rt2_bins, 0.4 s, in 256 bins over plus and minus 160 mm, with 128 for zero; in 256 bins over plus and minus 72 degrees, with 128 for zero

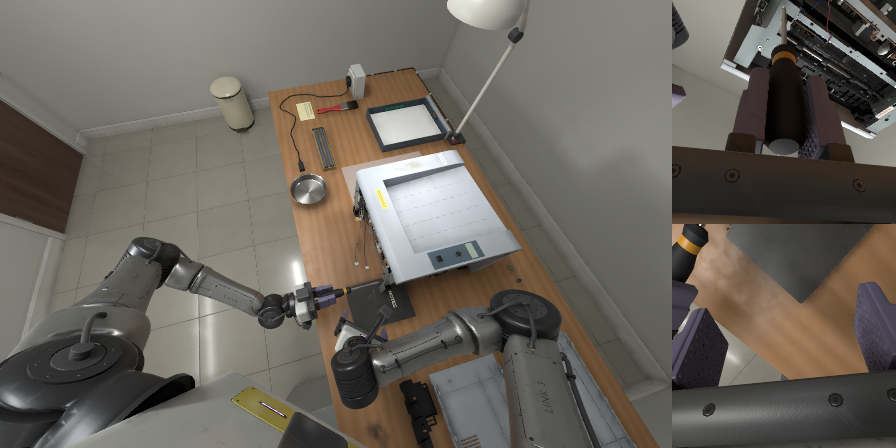R 233 -42 195, 47 -1 -88, -2 -100 0, 94. L 280 71 133, 63 -78 0, 70 57 -43, 24. Base. Head 24 66. Camera 214 24 827, 37 17 -91, 41 -91 0

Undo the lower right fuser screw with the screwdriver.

0 128 128 128 128 128 128 1 125 129 127 177 75 115 254 128 128 128 128 128
